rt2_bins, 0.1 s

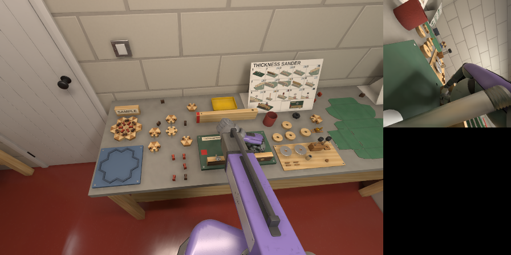R 562 21 46, -26 -53 -81, 38 -82 42, 0, tips 15 35 121, 16 62 122, 7 32 76, -8 29 69, -17 30 60. Base. Camera 26 197 829, 57 20 -80, 33 -94 0

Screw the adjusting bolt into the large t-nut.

0 128 128 128 127 128 128 255 128 128 128 128 128 128 128 128 127 128 128 127 128 128 128 128 128 128
